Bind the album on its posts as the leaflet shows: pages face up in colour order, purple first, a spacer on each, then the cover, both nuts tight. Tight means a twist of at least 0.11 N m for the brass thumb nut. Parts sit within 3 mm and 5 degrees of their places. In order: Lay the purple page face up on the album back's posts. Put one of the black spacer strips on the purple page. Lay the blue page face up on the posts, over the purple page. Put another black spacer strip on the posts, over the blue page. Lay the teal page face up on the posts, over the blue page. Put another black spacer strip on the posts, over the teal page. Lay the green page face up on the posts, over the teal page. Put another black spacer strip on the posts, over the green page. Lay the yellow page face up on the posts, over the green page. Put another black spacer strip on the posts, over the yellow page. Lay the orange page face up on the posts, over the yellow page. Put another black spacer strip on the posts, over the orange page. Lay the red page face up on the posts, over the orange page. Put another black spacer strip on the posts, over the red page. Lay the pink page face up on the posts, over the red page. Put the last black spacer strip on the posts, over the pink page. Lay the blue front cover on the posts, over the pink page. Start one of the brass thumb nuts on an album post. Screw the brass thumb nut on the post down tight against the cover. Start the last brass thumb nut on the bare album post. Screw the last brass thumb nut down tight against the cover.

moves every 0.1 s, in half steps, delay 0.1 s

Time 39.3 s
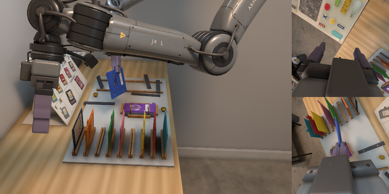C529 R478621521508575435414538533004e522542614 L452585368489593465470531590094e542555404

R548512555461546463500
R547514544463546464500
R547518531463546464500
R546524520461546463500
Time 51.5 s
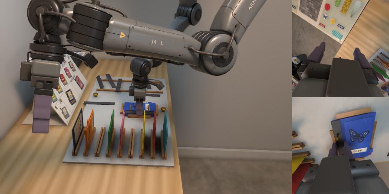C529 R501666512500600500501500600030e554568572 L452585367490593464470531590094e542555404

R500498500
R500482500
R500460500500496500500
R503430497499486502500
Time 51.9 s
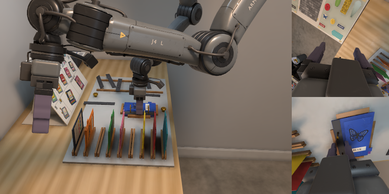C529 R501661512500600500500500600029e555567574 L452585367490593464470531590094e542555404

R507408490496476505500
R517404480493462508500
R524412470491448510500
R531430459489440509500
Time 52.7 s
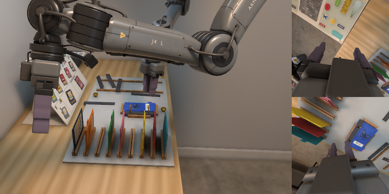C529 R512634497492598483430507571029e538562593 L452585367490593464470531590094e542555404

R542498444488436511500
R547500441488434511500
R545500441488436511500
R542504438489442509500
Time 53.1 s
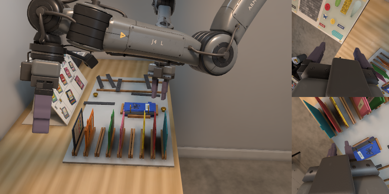C529 R522633484495596471404503529029e523564589 L452585367490593464470531590094e542556404

R537508440491450508500
R527508454494466505500
R515508471496482501500
R506504487
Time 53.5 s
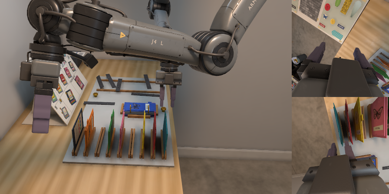C529 R527635475499594466400500503029e520567582 L452585367490593464470531590094e542556404

R501500496
R500500500500500500500
hold
hold
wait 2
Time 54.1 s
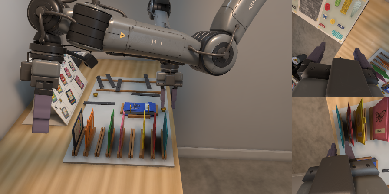C529 R528635474500594466400500501029e520567581 L452585367490593464470531590094e542556404

R494512494
R488524490
R489534488
R493542489
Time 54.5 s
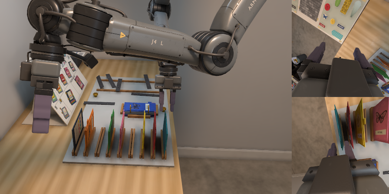C529 R526640472500594466400500501029e520568579 L452585367490593464470531590094e542556404

R498536493
R501524498
R499512502
hold
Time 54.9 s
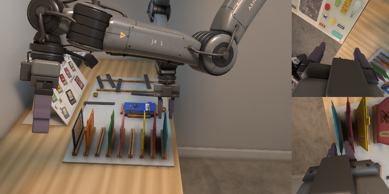C529 R526646471500594466400500501029e520569577 L452585367490593464470531590094e542556404

hold
R500500500
R500500500500500500471
hold
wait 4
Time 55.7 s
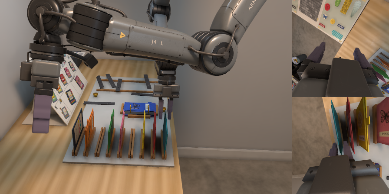C529 R525646471500594466400500501007e520569577 L452585367490593464470531590094e542556404

hold
hold
R500498500
R501482504
R500462515
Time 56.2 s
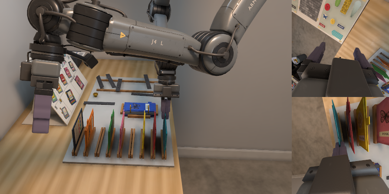C529 R525645471500594466400500501004e520569577 L452585367490593464470531590094e542556404

R500438534
R501418551
R501418573
R501430592500502500500
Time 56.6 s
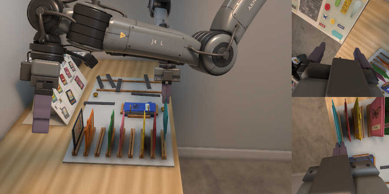C529 R526630480500594465400500501004e521565586 L452585367490593464470531590094e542556404

R501454607495508494500
R498474615489514488500e471394615
R497488612479524481500e458372610
R492494600471534472500
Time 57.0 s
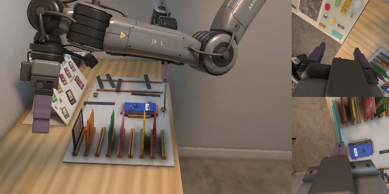C529 R526621506503590457401509512004e516541614 L452585367489593464470531590094e542555404

R490498587464540466500
R488498574462542465500
R488502561463544464500
R485506550461544463500
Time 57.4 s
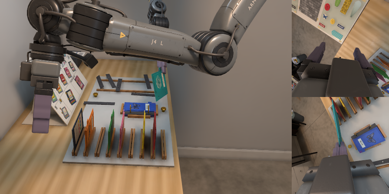C529 R524621522508576436413536533004e509521624 L452585367490593464470531590094e542556404

R484510539461542465500
R484512533462544465500
R483518522463544464500
R481522515463544464500
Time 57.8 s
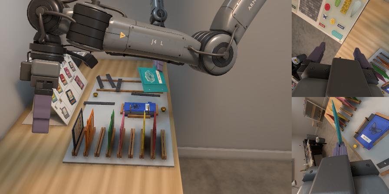C529 R519624531499550414445572543004e514520626 L452585367489593464470531590094e542556404

R479528506463544464500
R481534500462544465500
R480544498462542465500
R480554498466540467500
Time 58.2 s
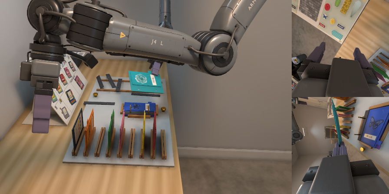C529 R515632532479527406480593531004e531535620 L452585367490593464470531590094e542556404

R484558499473534473500
R490556499481524480500
R494540500489514488500
R496522499
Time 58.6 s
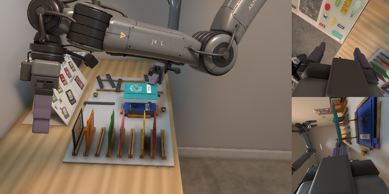C529 R512643532465516408500599517004e543548608 L452585367490593464470531590094e542556404

hold
hold
hold
hold
hold
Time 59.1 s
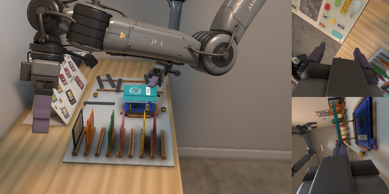C529 R512644532465516408500598517004e543549607 L452585367490593464470531590094e542556404

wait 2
R499510502
R498520501498500499500
R499528498
R500532500
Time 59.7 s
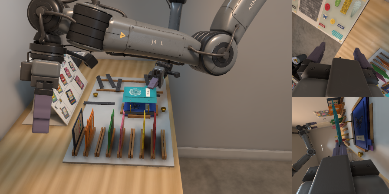C529 R512648532465516408501599516004e543553604 L452585367490593464470531590094e542556404

R500530500
R500524500502500501500
R501524498508500500500
R499526498513500500500
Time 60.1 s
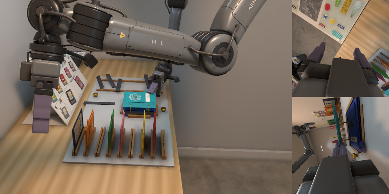C529 R512653532465517408500598518004e543556600 L452585367490593464470531590094e542556404

R498524499513500500500
R498518499508500500500
hold
R500502500502502501500
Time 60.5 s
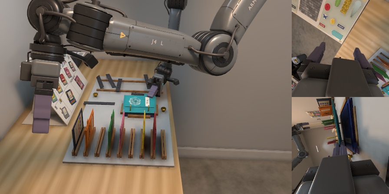C529 R512658532465523409500597525004e542557599 L452585367490593464470531590094e542556404

R500500500
hold
R498500499500500500525
hold
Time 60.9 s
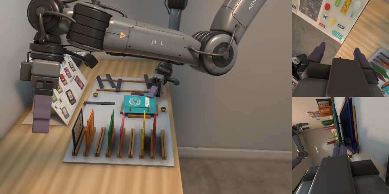C529 R512658532464524410500597525004e542557599 L452585367490593464470531590094e542556404

hold
R500500500
hold
hold
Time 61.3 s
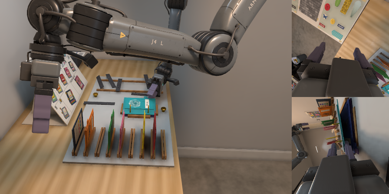C529 R512658531464524410500597525029e542557599 L452585367490593464470531590094e542556404

hold
R500498506
R500496515
R492488525502500499500
R479480527509498497500
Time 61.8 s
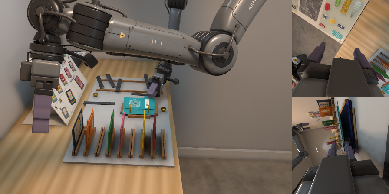C529 R512657534464524410500597526029e542556600 L452585367490593464470531590094e542556404

R450474518525494495500
R425474504540492491500
R407480497554490487500e407428566
R402492493566488483500e390436544
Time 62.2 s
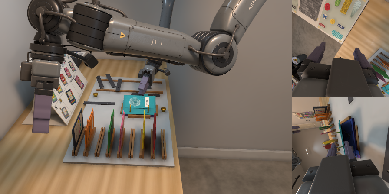C529 R496652536472551419505585552029e529542615 L452585368490593464470531590094e542556404

R394502492574486483500
R393508494577484482500
R394510499577486482500
R394512503574486483500
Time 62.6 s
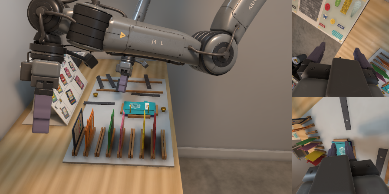C529 R476652535487586452506550587029e512537616 L452585367490593464470531590094e542555404

R403518504565488484500
R410522500554490487500
R436522497538492491500
R466518496523496494500
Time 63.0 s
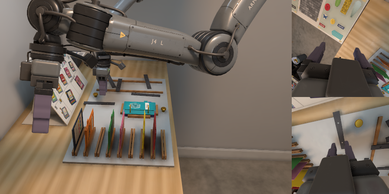C529 R455656536498600493501507600029e495548598 L452585367490593464470531590094e542555404

R490514499
hold
hold
R500502500
hold
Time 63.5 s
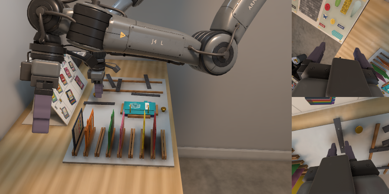C529 R453658536500600500500500600029e491551590 L452585367490593464470531590094e542555404

hold
hold
R498516499
R498532501
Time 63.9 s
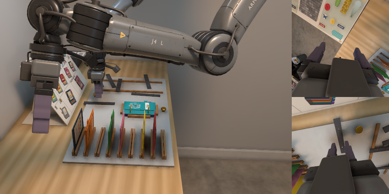C529 R453659536500600500500500600029e490551590 L452585367490593464470531590094e542555404

R499542502
R498544501
R498534499
R501518498
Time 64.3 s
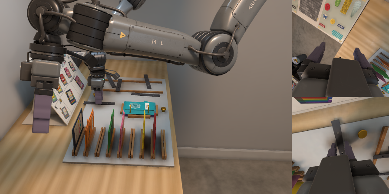C529 R452668536500600500500500600029e491554586 L452585367490593464470531590094e542555404

R500508500
hold
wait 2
R500500500500500500471
hold
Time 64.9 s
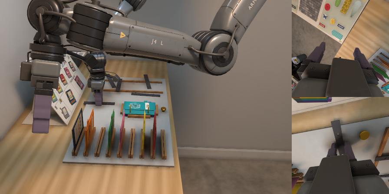C529 R452669536500600500500500600029e491555584 L452585367490593464470531590094e542555404

hold
hold
hold
hold
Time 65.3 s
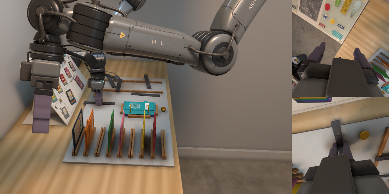C529 R452669536500600500500500600021e491555584 L452585367490593464470531590094e542555404

R500498500
R502484499
R507464498
R522440490e500480534
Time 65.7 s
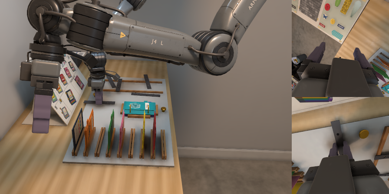C529 R453667536500600500500500600021e491555585 L452585367490593464470531590094e542555404

R542428479e503480537
R571438467e515492527
R593456455e525504514
R608476447501502498500e531516501
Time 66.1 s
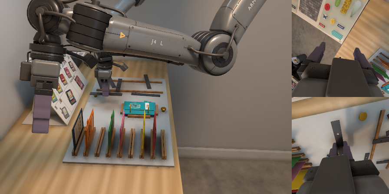C529 R467652529500600500500500600021e494552593 L452585367490593464470531590094e542555404

R611490446
R611500446
R606506447
R593514455
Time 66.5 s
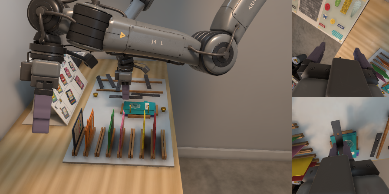C529 R491651517500600500501500600021e503558590 L452585367490593464470531590094e542555404

R571516467
R539514481
R517512491
hold
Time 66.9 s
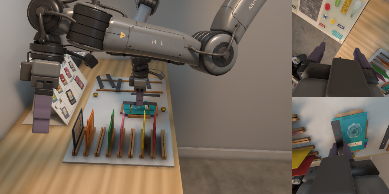C529 R501655512500600500501500600021e507561587 L452585367490593464470531590094e542555404

hold
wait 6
R498502501
R495504503
R495506503
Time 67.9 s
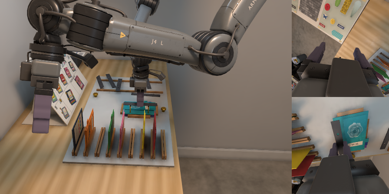C529 R501655512500600500501500600021e506561588 L452585367490593464470531590094e542555404

R496512501
R498520499
R500532500
R500538500e490502491
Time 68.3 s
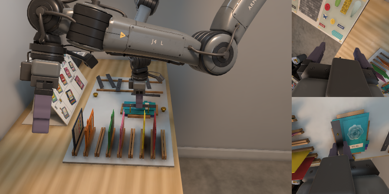C529 R500658512500600500501500600021e506561587 L452585367490593464470531590094e542555404

R500530500499500502500
R498518499
R500508500
hold
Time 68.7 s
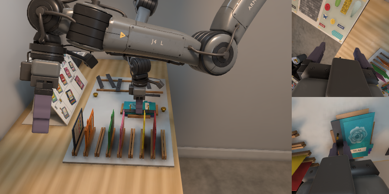C529 R500664512500600500501500600021e505561585 L452585367490593464470531590094e542555404

hold
hold
R500500500500500500510
R500500500500500500508
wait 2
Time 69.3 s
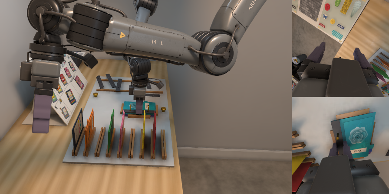C529 R500664512500600500501500600030e505561585 L452585367490593464470531590094e542555404

hold
hold
R500490500
R500474500500498500500
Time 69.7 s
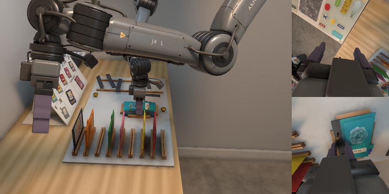C529 R500664512500600500501500600029e505561585 L452585367490593464470531590094e542555404

R499448498498492501500
R494418492497482503500e490486520
R486406485496468505500
R476408470493452508500
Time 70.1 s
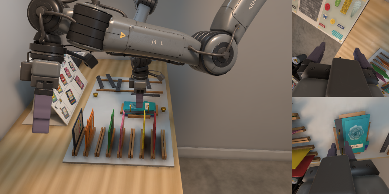C529 R500653511499600498494502600029e504559588 L452585367490593464470531590094e542555404

R472424460491442510500
R468446453490438512500
R466466446490436512500
R468482442488436511500
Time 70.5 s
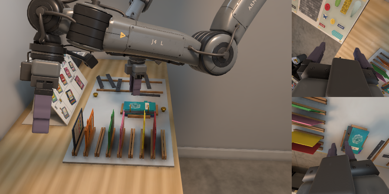C529 R494636503493599490455506589029e497557587 L452585367490593464470531590094e542556404

R468492442488436511500
R466496441488436511500
R465496437488434511500e455486469
R466498435488434511500
